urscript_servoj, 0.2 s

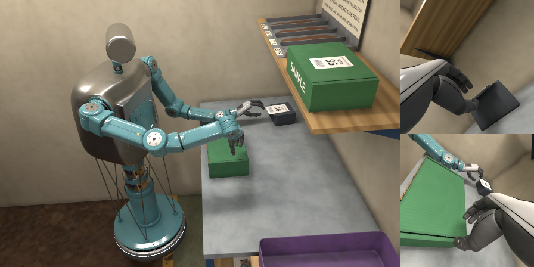R joints 83 10 -58 47 91 -78 -55, 606 -47 1008, 0 2 -100, 11 99 2, 43, tips 15 18 124, 21 76 125, 4 76 126. L joints 19 13 -5 78 -100 -33 110, 635 389 930, 81 43 -41, -36 -19 -91, 26, tips 15 -27 124, 21 -67 125, 4 -67 125. Torso joints 323. Base. Camera 883 -1094 1901, -31 74 -60, 94 33 -8
servoj([1.4412, 0.1814, -1.0191, 0.8136, 1.5807, -1.3576, -0.9581]) # right
rq_move(140) # right
set_thumb([0.015, 0.018, 0.124]) # right
set_index([0.021, 0.076, 0.125]) # right
set_middle([0.004, 0.076, 0.126]) # right
servoj([0.3397, 0.2231, -0.0938, 1.3635, -1.7517, -0.5719, 1.9269]) # left
rq_move(187) # left
set_thumb([0.015, -0.027, 0.124]) # left
set_index([0.021, -0.067, 0.125]) # left
set_middle([0.004, -0.067, 0.125]) # left
set_torso([0.323])
set_base([0.000, 0.000, 0.0000])

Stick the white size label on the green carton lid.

servoj([1.4406, 0.1828, -1.0194, 0.8184, 1.5795, -1.3568, -0.9541]) # right
set_thumb([0.015, 0.017, 0.124]) # right
set_index([0.021, 0.076, 0.126]) # right
servoj([0.3375, 0.2213, -0.0906, 1.3680, -1.7490, -0.5674, 1.9216]) # left
set_thumb([0.015, -0.026, 0.124]) # left
set_middle([0.004, -0.067, 0.126]) # left
set_base([0.000, 0.000, 0.0001])
